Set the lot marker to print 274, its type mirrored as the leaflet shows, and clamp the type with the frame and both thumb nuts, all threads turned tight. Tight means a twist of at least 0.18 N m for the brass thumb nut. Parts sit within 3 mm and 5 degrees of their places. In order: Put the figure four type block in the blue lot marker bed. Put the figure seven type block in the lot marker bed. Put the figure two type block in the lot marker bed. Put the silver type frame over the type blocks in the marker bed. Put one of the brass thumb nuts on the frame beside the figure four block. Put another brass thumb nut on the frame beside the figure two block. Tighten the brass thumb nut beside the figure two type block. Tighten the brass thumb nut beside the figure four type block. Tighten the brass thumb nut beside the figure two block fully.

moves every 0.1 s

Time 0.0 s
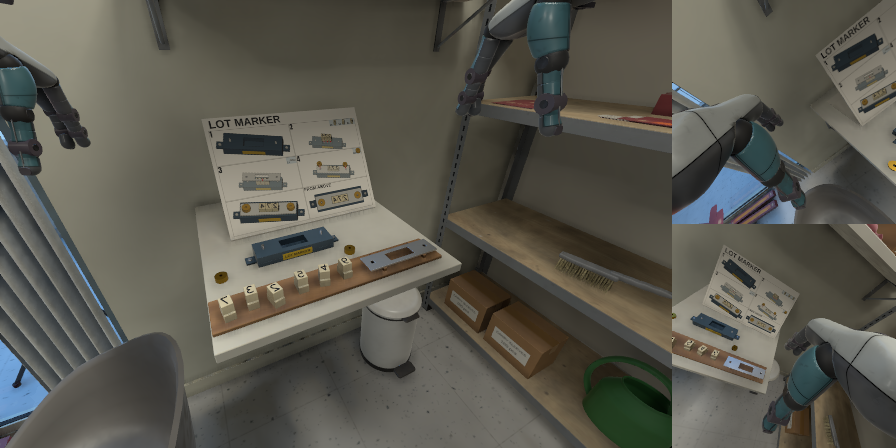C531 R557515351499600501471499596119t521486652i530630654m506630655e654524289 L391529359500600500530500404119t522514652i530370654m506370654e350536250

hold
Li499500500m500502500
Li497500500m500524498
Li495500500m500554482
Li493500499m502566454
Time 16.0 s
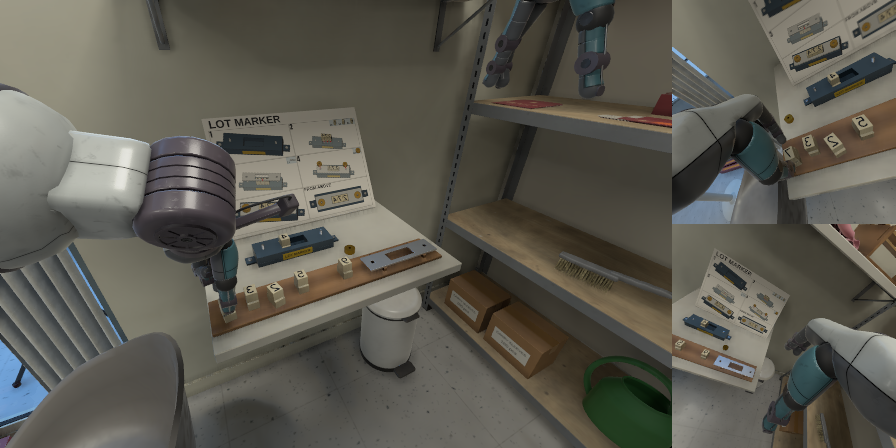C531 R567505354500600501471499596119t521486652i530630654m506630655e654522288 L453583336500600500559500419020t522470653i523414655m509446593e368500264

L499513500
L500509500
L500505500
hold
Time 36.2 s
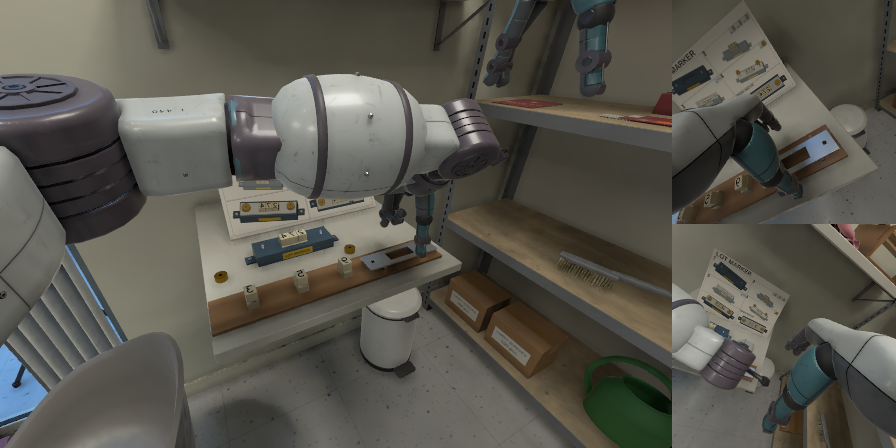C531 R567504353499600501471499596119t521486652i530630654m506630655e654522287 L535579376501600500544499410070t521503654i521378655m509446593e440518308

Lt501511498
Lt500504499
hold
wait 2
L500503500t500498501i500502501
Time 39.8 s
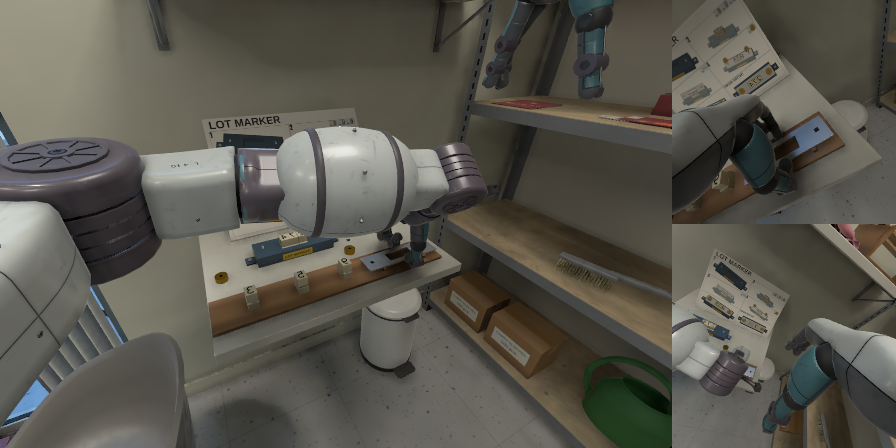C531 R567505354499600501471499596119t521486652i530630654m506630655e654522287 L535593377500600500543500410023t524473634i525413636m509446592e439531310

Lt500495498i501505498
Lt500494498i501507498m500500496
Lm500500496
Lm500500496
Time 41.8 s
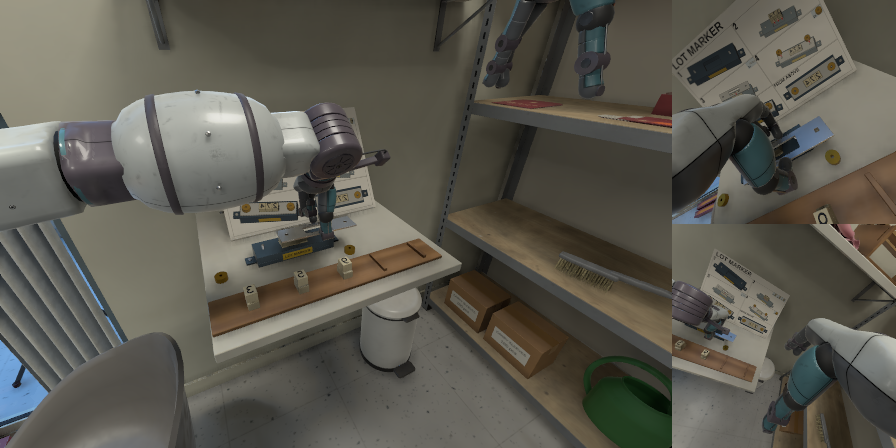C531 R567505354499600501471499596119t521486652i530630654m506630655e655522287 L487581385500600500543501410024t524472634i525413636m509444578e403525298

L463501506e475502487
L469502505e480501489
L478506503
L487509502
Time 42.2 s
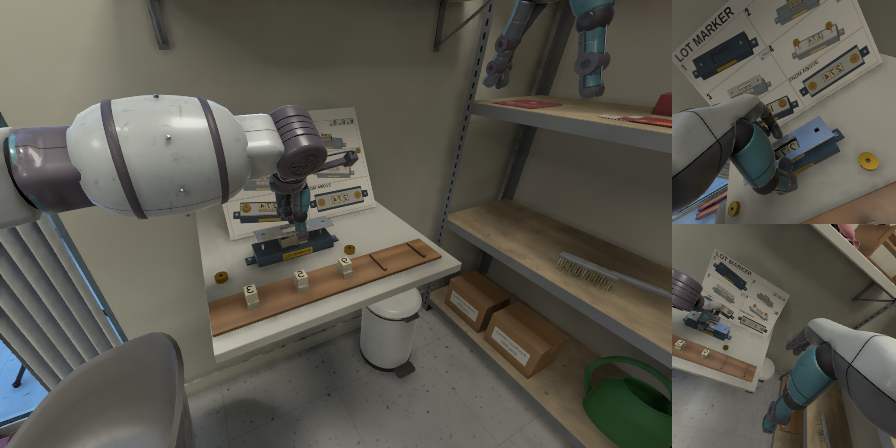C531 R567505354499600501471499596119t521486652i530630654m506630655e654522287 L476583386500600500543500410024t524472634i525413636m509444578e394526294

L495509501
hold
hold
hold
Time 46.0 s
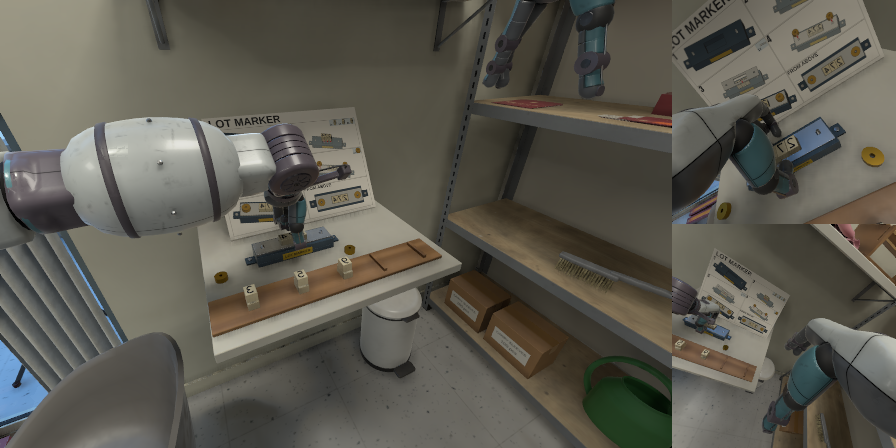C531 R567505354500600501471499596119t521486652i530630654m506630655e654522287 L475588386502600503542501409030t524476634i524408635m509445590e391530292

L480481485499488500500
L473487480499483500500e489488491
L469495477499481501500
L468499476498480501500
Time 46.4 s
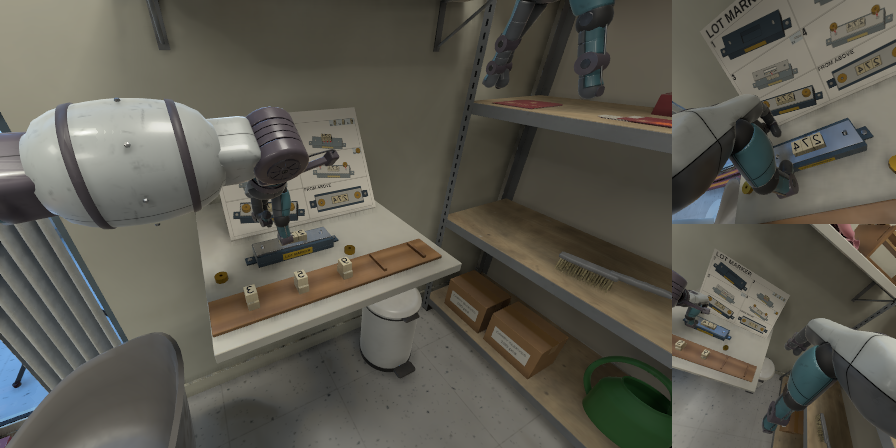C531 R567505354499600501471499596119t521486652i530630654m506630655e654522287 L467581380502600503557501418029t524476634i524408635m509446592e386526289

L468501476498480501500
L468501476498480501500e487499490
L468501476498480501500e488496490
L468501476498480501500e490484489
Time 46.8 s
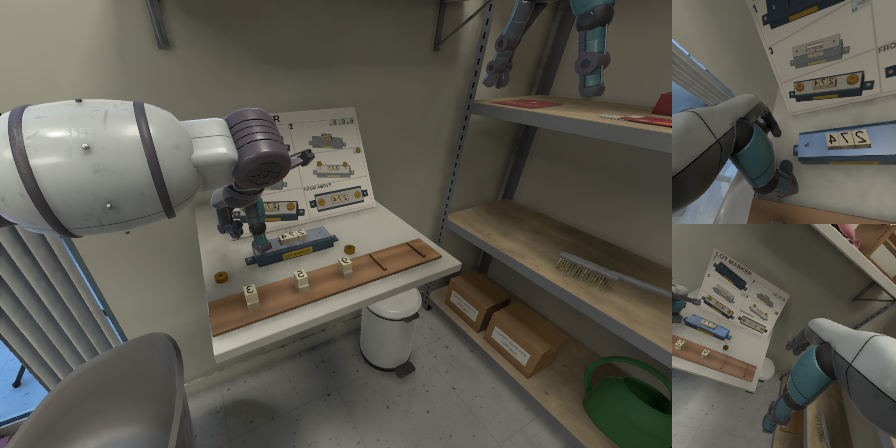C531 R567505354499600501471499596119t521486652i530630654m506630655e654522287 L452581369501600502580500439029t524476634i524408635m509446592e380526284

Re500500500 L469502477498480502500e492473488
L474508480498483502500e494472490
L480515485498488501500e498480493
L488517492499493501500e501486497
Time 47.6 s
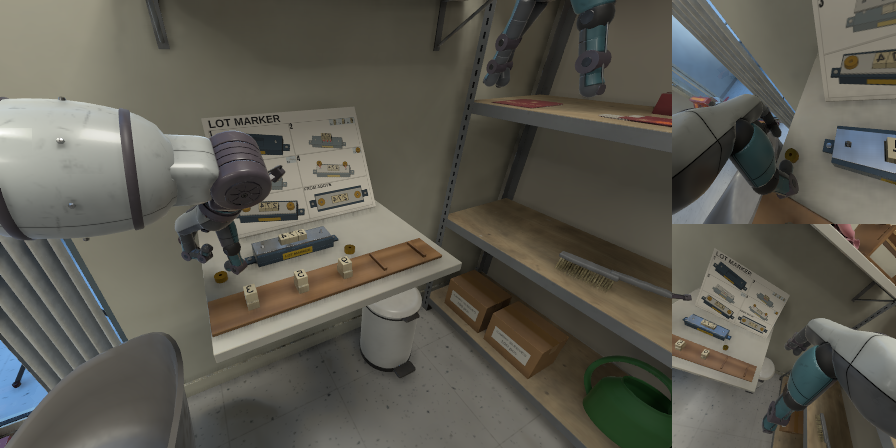C531 R567504353499600501471499596119t521486652i530630654m506630655e654522287 L440588360500600500592500462029t524476634i524408635m509446592e377515279

hold
hold
hold
hold
L501507500t500497499i500503500
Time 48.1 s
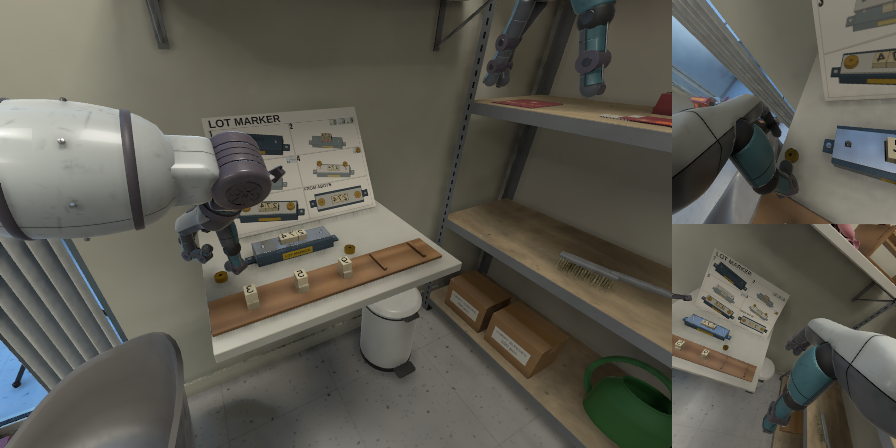C531 R567504353499600501471499596119t521486652i530630654m506630655e654522287 L440588361500600500592500462029t524476634i524408635m509446592e378515280

L501513500t500495499i501505500
L501518500t500496500
L500516500t500496500i501505500
L500513500t500497500
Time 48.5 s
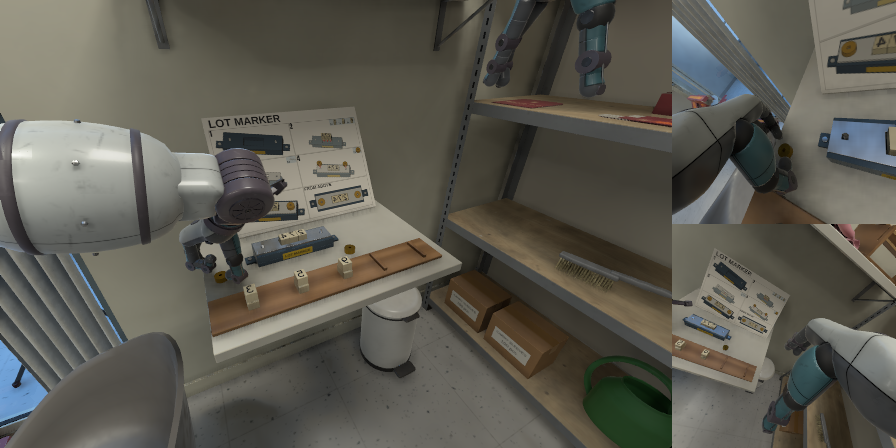C531 R567504353500600501471499596119t521486652i530630654m506630655e654522287 L441595360500600500592500462021t524471633i526414635m509446592e378519281

L500509500t500497500
L501505500t500501500e501501501
Lt500499500i500503500m500500499e502498501
Li499500500m500500501
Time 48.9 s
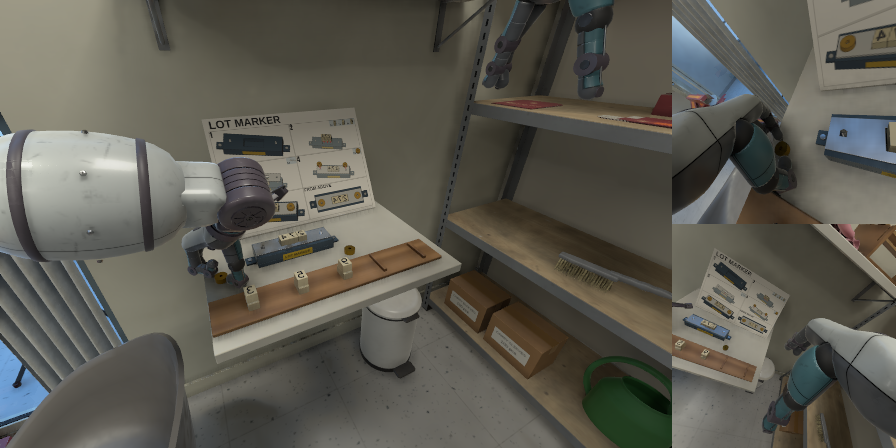C531 R567505354500600501471499596119t521486652i530630654m506630655e654522287 L441597361500600500592500462019t524470633i526416635m509446592e378520281

Lt500499500i500501500m500500501
Lt500499500i500499500m500500501
Lt500497500i501503500
Lt500495500i501504500
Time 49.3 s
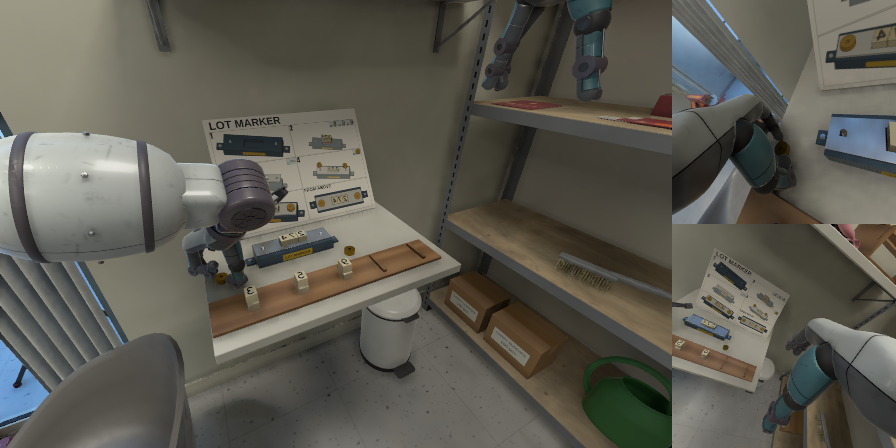C531 R567506354499600501471499596119t521486652i530630654m506630655e655522287 L441598361500600500592500462015t524467633i526418635m509446593e378521281

Li500504500
Lt500497500i500504500
Lt500498500i500504500
Lt500503500i500500501
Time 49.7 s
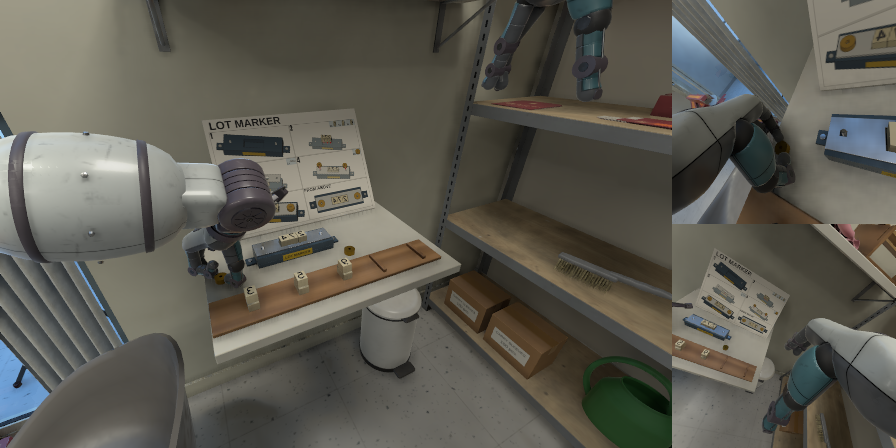C531 R567506354499600501471499596119t521486652i530630654m506630655e655522287 L441598361500600500592500462010t524464633i526421635m509446593e378521281

Lt500501499i500501499m500500499
Lt500498498i500503498m500501496
Lt500494498i501506498
Lm500500496
Lm500500496
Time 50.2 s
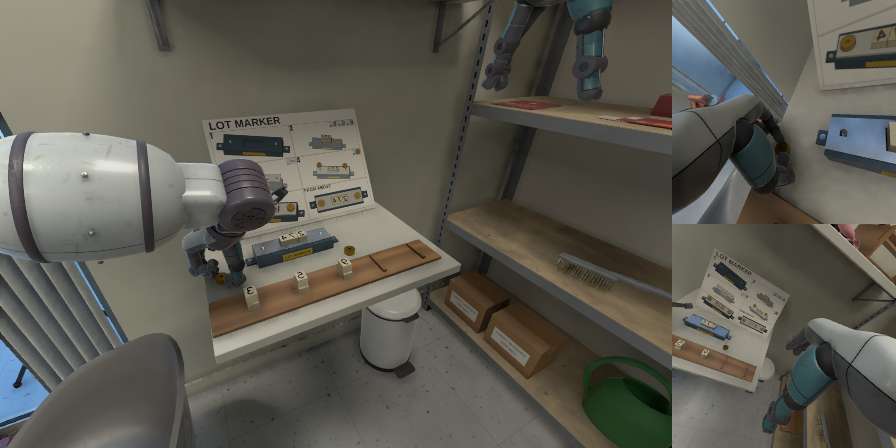C531 R567506354499600501471499596119t521486652i530630654m506630655e655522287 L441598361500600500592500462009t524464632i526423635m509446589e378521281

Lt501495499i501505498m500500496
Lt500497500i500503499m500500496
Lt500498500i500502499m500500496
Lm500499497
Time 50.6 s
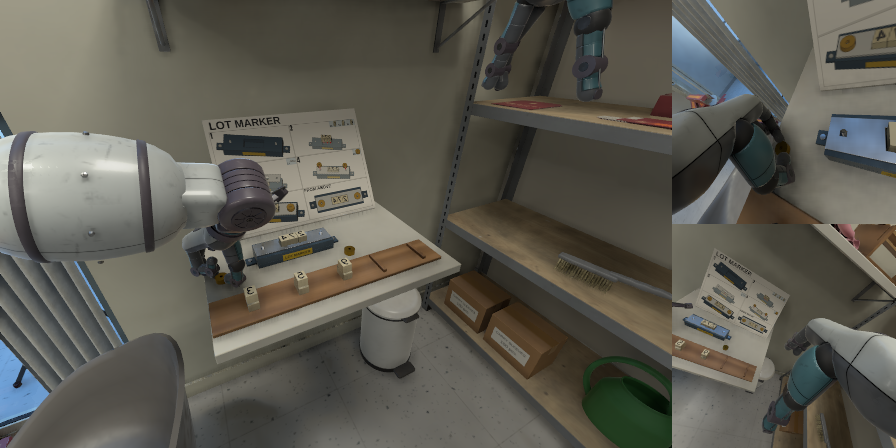C531 R567506354499600501471499596119t521486652i530630654m506630655e655522287 L441598361500600500592500462009t524464633i526423635m509446584e378520281

L500499500m500499499
L500492500
L500481500
L501467502e501482496
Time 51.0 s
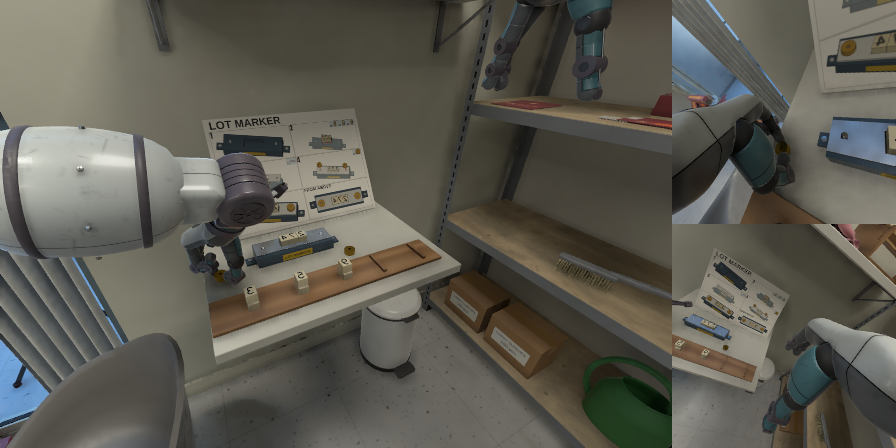C531 R567506354500600501471499596119t521486652i530630654m506630655e655522287 L441595361500600500592500462010t524464633i526423635m509445583e378519281

L505461505e504480498
L516468516m500500501e518483510
L528481528e531490522
L534494534
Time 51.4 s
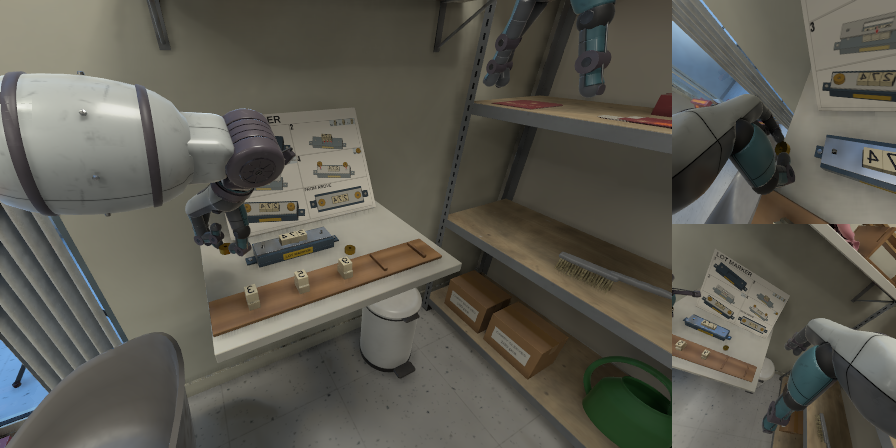C531 R567504354500600501471499596119t521486652i530630654m506630655e655522288 L447581367500600500592500462010t524464633i526423635m509445583e385512284

L532501533t500497499i500503499m500500499
L526505527m500500498
L519507520t500496498i501504498m500499497
L511511511t500495498i501505498m500499497e513506509
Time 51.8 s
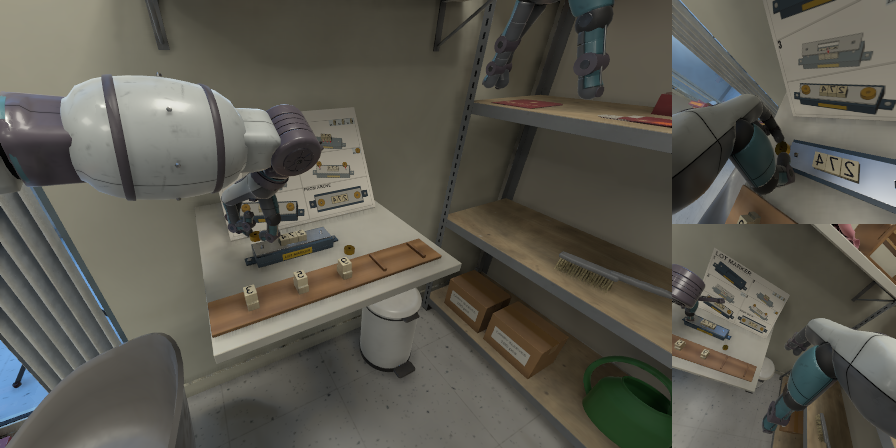C531 R567505354500600501471499596119t521486652i530630654m506630655e654522287 L457582376500600499592500462010t524464633i526423635m509445582e397514293

L505512505e505505504
L501508501t500497499i500504499e501502501
L499503500501500500500t500499499i500502499
Lm500501502
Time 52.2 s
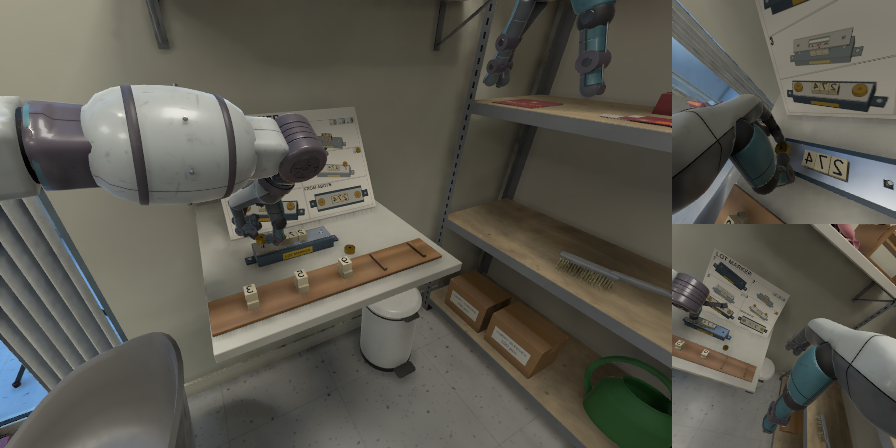C531 R567504353499600501471499596119t521486652i530630654m506630655e654522287 L459586379500600500592500462010t524464633i526423635m509444580e399515294

Lm500501503
Lt500498500
hold
hold
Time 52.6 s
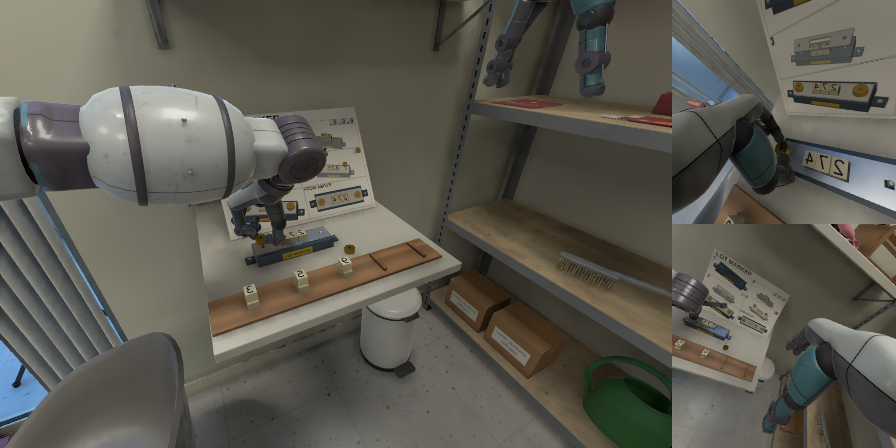C531 R567505354499600501471499596119t521486652i530630654m506630655e654522287 L459586379500600500592500462010t524464633i526423635m509445582e398515294

L501501500499500500500
L501502500498500500500
L501504500497499499500
L501505500
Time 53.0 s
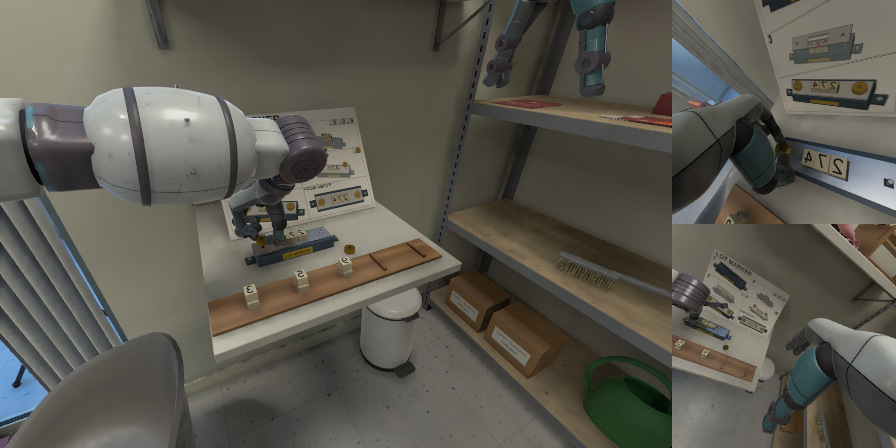C531 R567505354499600501471499596119t521486652i530630654m506630655e654522287 L459587379500600498592499462010t524464633i526423635m509445583e399516295

L500505500499500500500
L500505500
L500504500
hold
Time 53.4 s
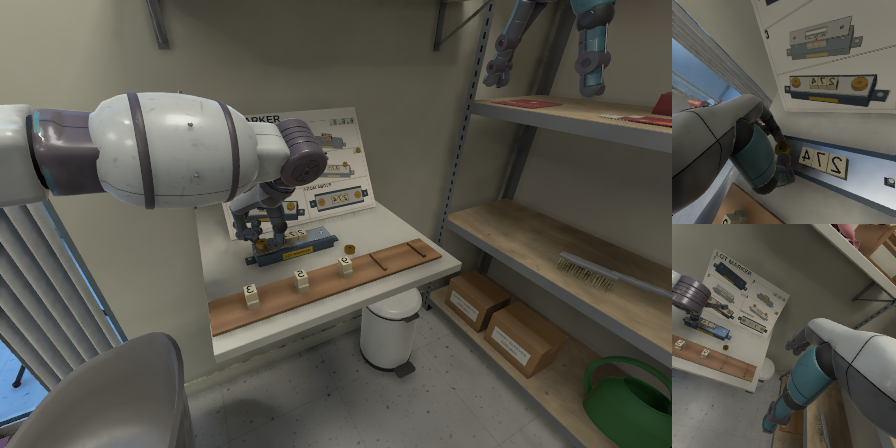C531 R567505354500600501471499596119t521486652i530630654m506630655e654522287 L459588379500600497593499462010t524464633i526422635m509445583e399517295

Lt501497499i501503499m500500501
Lt501496499i501504499
Lm500500499
L500501500500503500500t501495498i501505498m500499497
L500501500500516500500i501506498
L500501501500531500500m500499497e475495484
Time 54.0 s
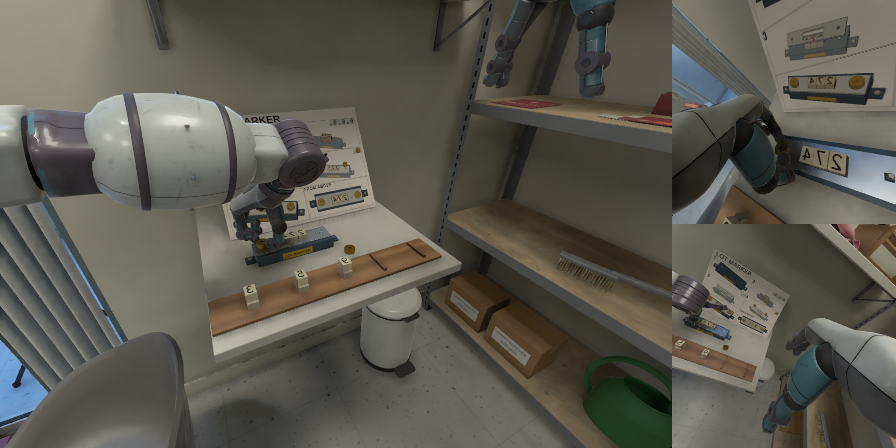C531 R567505354499600501471499596119t521486652i530630654m506630655e654522287 L459588378500600497589499455009t525463633i527422635m509444581e397517294

L500501501500540499500
L500501500500542499500t500495499e465500477
L500501500500542499500
L500501500500543499500e466505476
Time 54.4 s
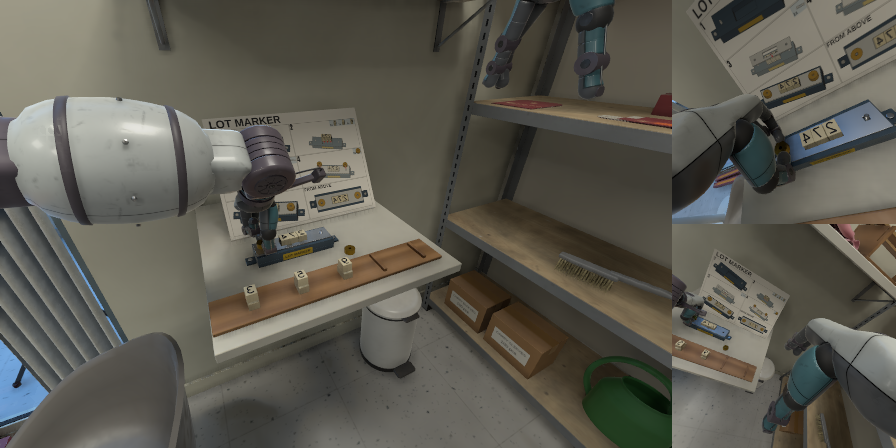C531 R567505354499600501471499596119t521486652i530630654m506630655e655522287 L459589379497600497551499414009t525463633i527423636m509444579e385517286

L500501500500543498500
L501501500500542498500e471508477
L501501500500542498500
L501501500500539498500
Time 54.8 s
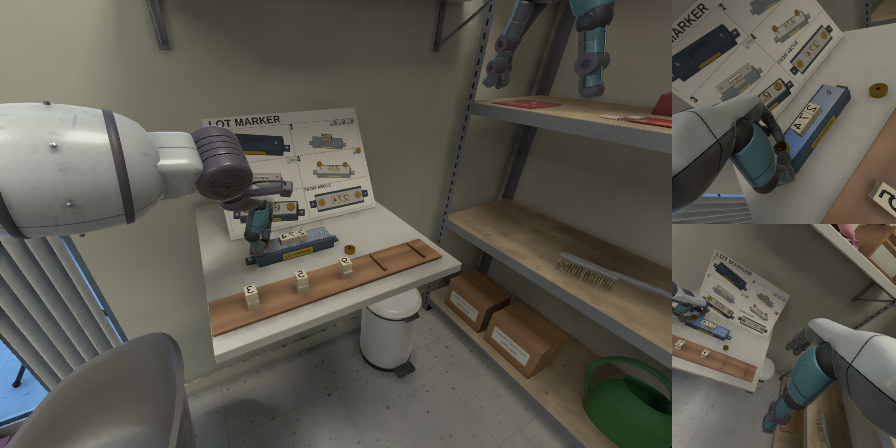C531 R567505354499600501471499596119t521486652i530630654m506630655e655522287 L459589379496600498495498400009t525462633i527422636m509444579e374519277

L500501500501526498500
hold
L500501500500502499500
hold
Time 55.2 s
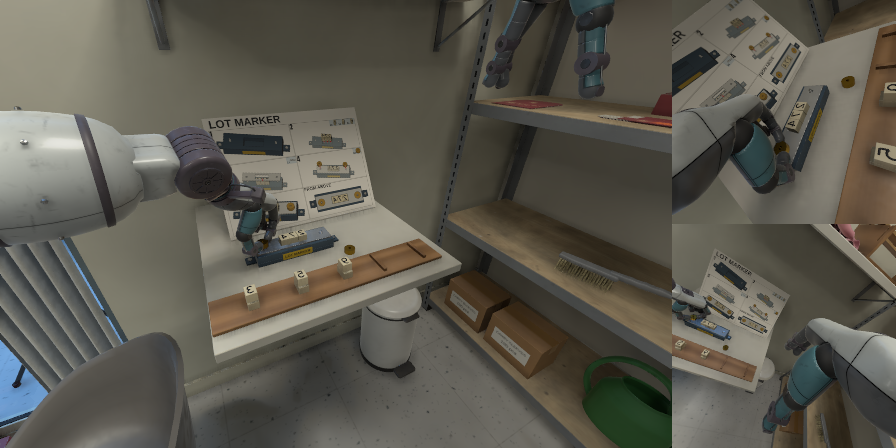C531 R567505354499600501471499596119t521486652i530630654m506630655e655522287 L459589379497600500472499404009t525462633i527423636m509444579e370523275

hold
Lt500498499i500503498
Lt500499500i500501500
Lt500501500i500499500
hold
Lt500501500i500499500
Lt500502500i500499500
Lt500506502i499494500m500500501
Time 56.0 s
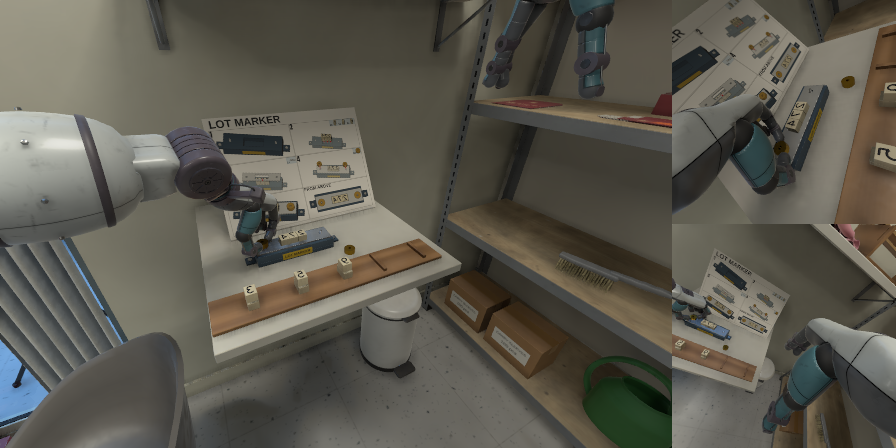C531 R567505354499600501471499596119t521486652i530630654m506630655e654522287 L459589379497600500472499404012t525465633i526420636m509444579e370523275

Lt500507501i499493500m500501506
Lt500503500i499495500m500502509
Lt500499499i500499499m500502509
L501495500m500500507
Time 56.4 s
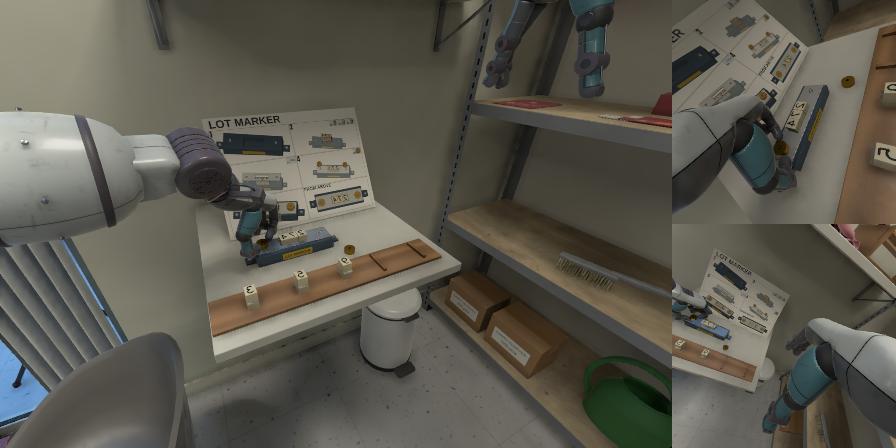C531 R567505354499600501471499596119t521486652i530630654m506630655e654522287 L459589379497600500472499404019t525469634i525415636m509446588e370523275

L502486500500498500500m500500505e502490500
L508480501500490500500e509482505
L518482502500477500500e521479515
L528487503501466500500e534478525
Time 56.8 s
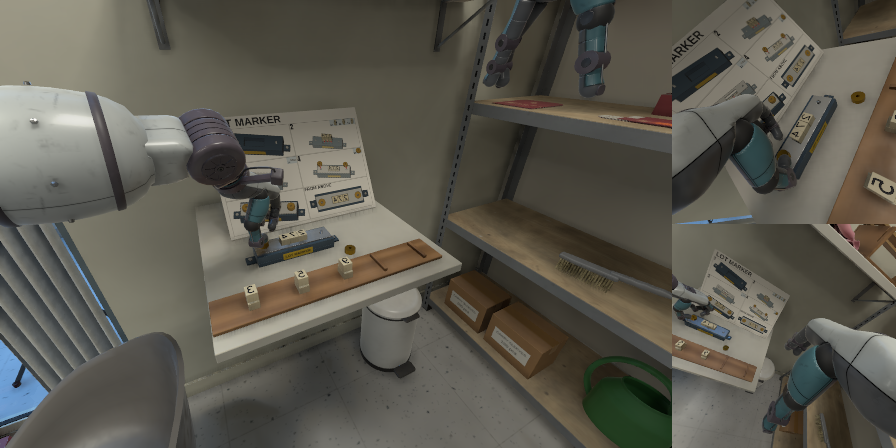C531 R567504354500600501471499596119t521486652i530630654m506630655e655522287 L462583380498600499486499401017t524468633i526415635m509446592e374517277

L532495504501461501500e544481532
L533499504501460501500e551485535
L532500505501459501500e556487535
L532499504501459501500
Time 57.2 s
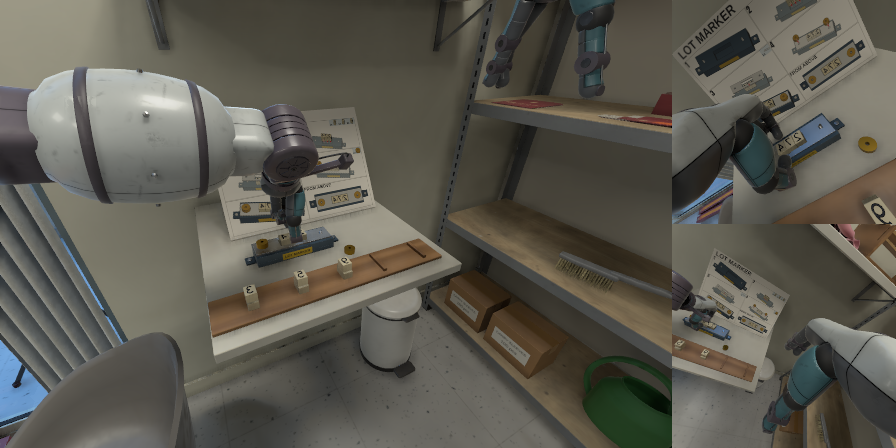C531 R567505354500600501471499596119t521486652i530630654m506630655e654522287 L476581381500600499547499411017t524468633i526415635m509446592e392511289

L532500503501459502500
L533500504501460502500e566501531
L533500504501460502500e569502528
L533499504500459501500e567508524
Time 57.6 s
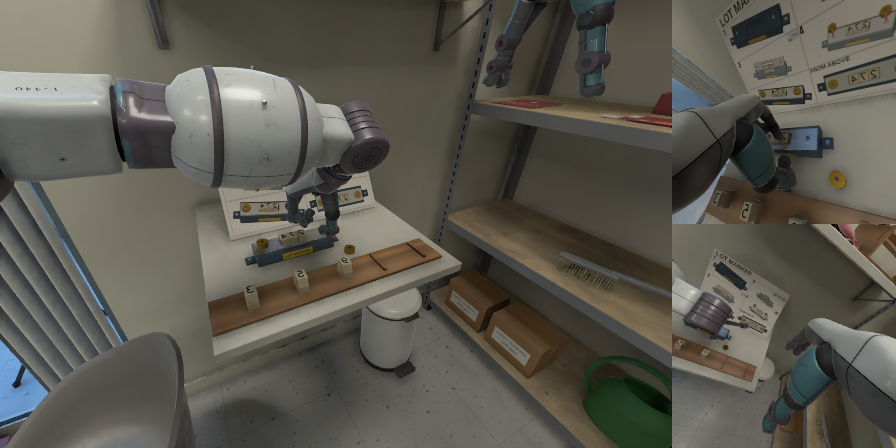C531 R567505354500600501471499596119t521486652i530630654m506630655e654522287 L489581382500600500586500450017t524468633i526415635m509446592e417511301

L533499504500459501500e568513521
L533501504500459501500e568516517
L533502504500459501500e570513513
L530505503500462501500e566506507
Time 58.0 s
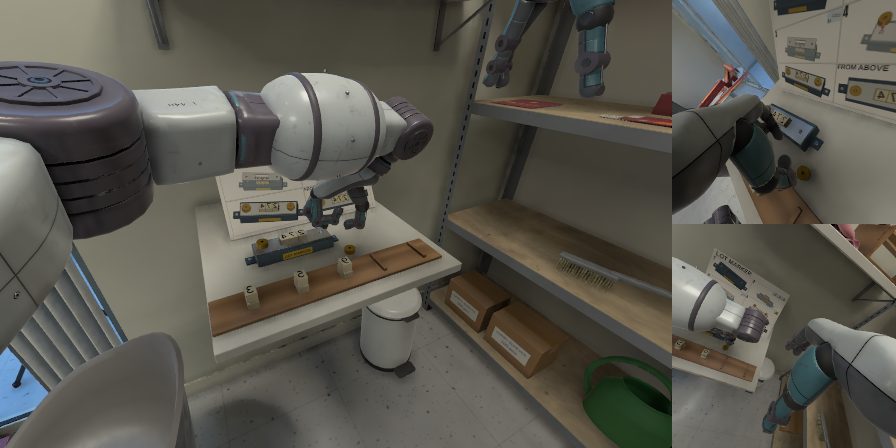C531 R567505354500600501471499596119t521486652i530630654m506630655e654522287 L500581384500600500600500497017t524468633i526415635m509446592e443516308

L525512502500468501500e558504503
L517516501500478500500e542504502
L509517501500489500500
L502512501
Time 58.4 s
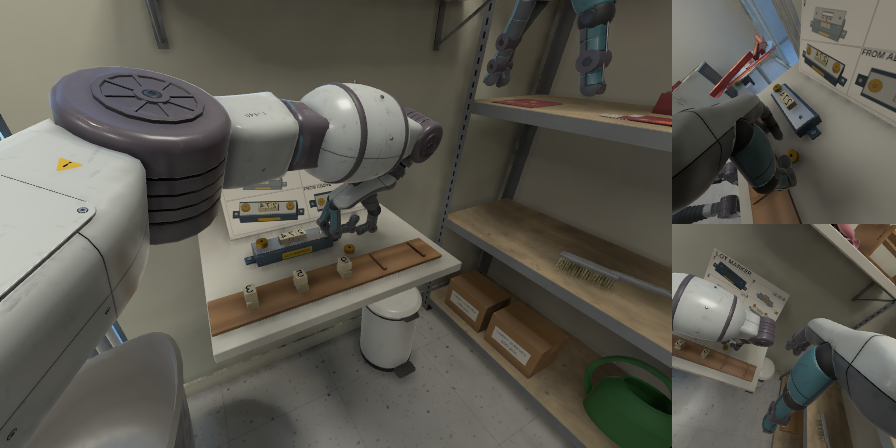C531 R567504353499600501471499596119t521486652i530630654m506630655e654522287 L508587384500600500595500530017t524468633i526415635m509446592e461518309

hold
hold
hold
hold
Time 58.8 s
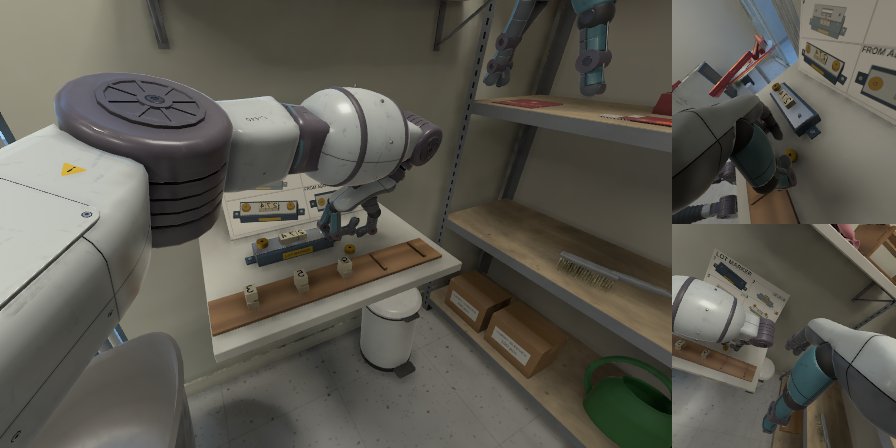C531 R567504353499600501471499596119t521486652i530630654m506630655e654522288 L508588384500600500595500530017t524468633i526415635m509446592e461519309

hold
hold
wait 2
L500507500
L500514499e497515503
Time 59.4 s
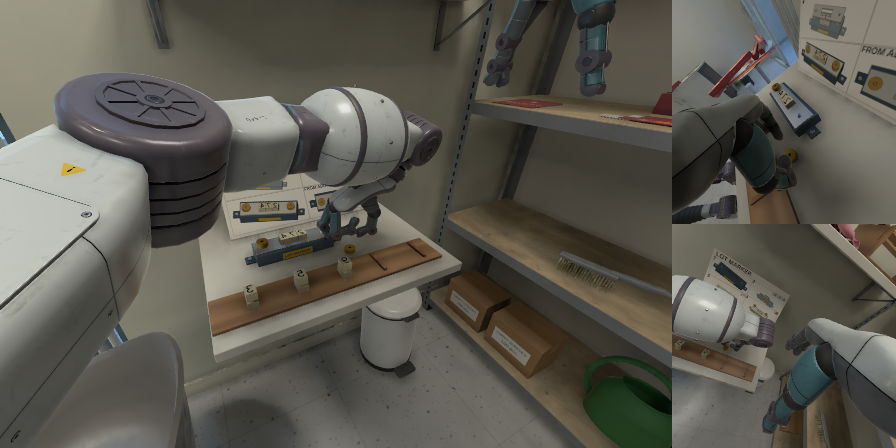C531 R567504353499600501471499596119t521486652i530630654m506630655e654522287 L508588384500600500595500530017t524468633i526415635m509446592e461520309

L500519499
L500518500
L500515500
L500510499e498511502
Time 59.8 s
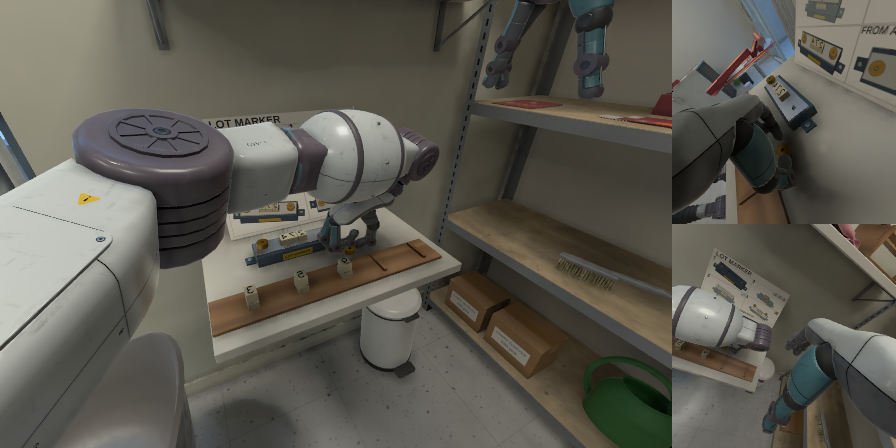C531 R567505354500600501471499596119t521486652i530630654m506630655e654522287 L508596384500600500595500530017t524468633i526415635m509446592e460526310

hold
L500502500
hold
hold
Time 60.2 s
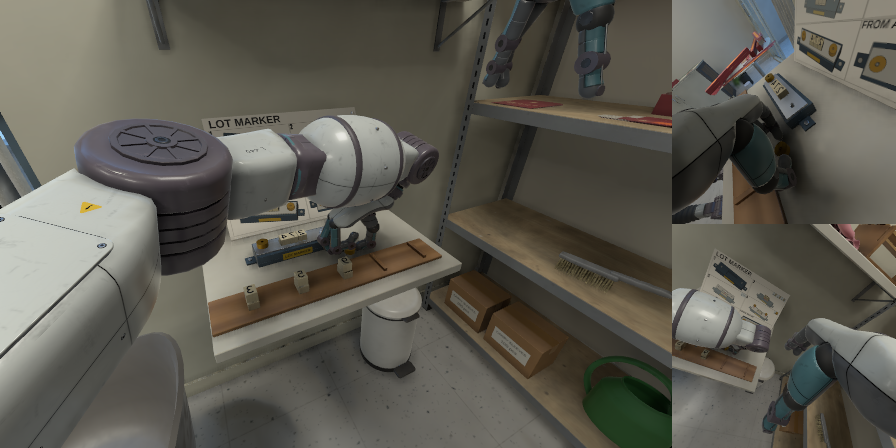C531 R567505354500600501471499596119t521486652i530630654m506630655e654522287 L508597384500600500595500530017t524468633i526415635m509446592e460528310

hold
Lt500497500i500503500
Lt500496500i500504500
Li500504501
Lt500497500i501504501
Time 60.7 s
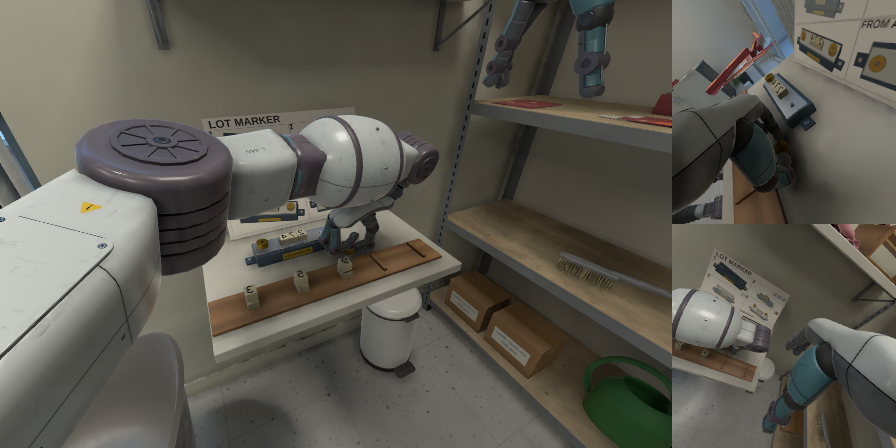C531 R567505354499600501471499596119t521486652i530630654m506630655e654522287 L508597384500600500595500530012t525465633i526419635m509446592e459528310

Li501505500
Lt499502500i500502500
Lt500501499i500501499
Lt500498498i500502498m500500497
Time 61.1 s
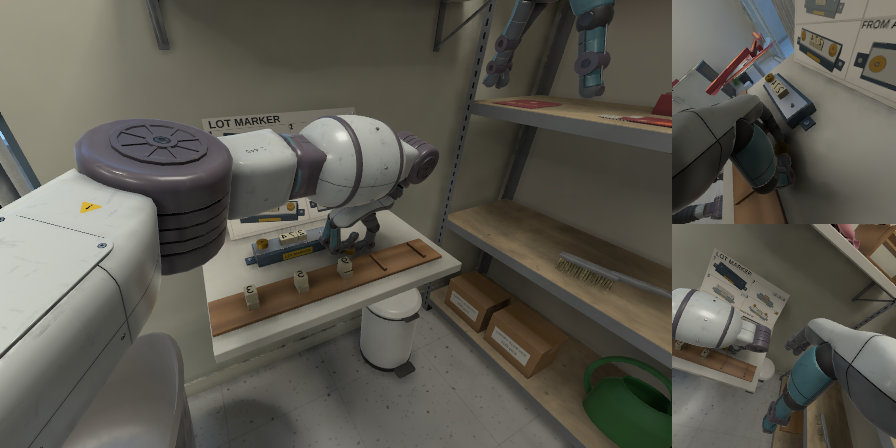C531 R567505354499600501471499596119t521486652i530630654m506630655e654522287 L508597384500600500595500530012t524466633i526421635m509446592e459528310

Lt501495498i501504498m500501496
hold
Lt501495499i501505499m500500496
Lm500500496
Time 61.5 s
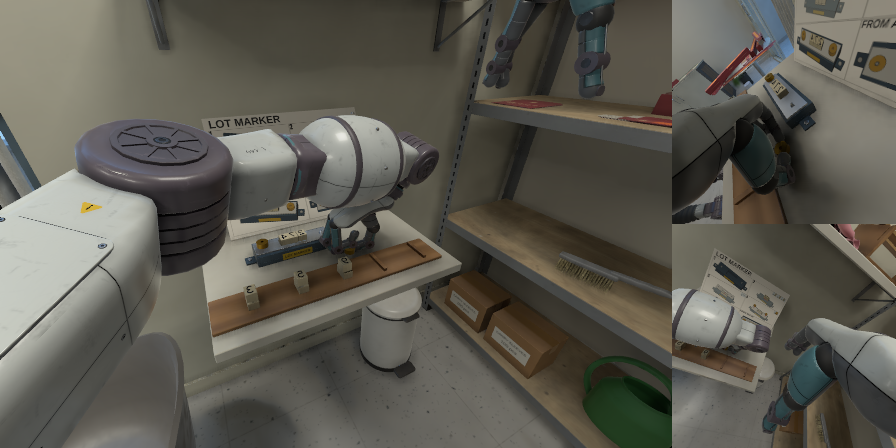C531 R567505354499600501471499596119t521486652i530630654m506630655e654522287 L508597384500600500595500530009t524464633i527423635m509447587e459528310

Lm500500496
Lt500495498m500500496
Lt500494498i500505498m500500496
L500498500m500500496
